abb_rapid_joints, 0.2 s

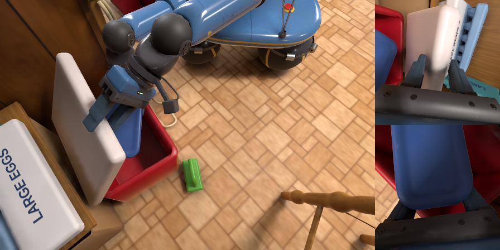R joints 24 12 100 8 -88 152, 560 -393 254, 42 -4 -91, 8 -99 8, 77. L joints -44 63 29 1 -33 -96, 688 -379 444, 61 -61 -51, 31 -41 86, 45. Torso joints 53. Camera 849 -199 857, -39 -1 -92, -7 100 2
T_ROB_R: MoveAbsJ [23.6,12.2,100.1,7.5,-88.3,152.4], vmax, fine, tool0;
T_ROB_R: g_MoveTo 76.6;
T_ROB_L: MoveAbsJ [-44.2,62.9,29.1,1.2,-32.7,-95.6], vmax, fine, tool0;
T_ROB_L: g_MoveTo 45.3;
Set_torso [52.9];

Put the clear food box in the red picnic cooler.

T_ROB_R: MoveAbsJ [23.4,14.5,90.9,8.0,-82.1,152.5], vmax, fine, tool0;
T_ROB_R: g_MoveTo 68.0;
T_ROB_L: MoveAbsJ [-44.2,62.9,28.8,1.1,-32.2,-95.5], vmax, fine, tool0;
T_ROB_L: g_MoveTo 42.4;
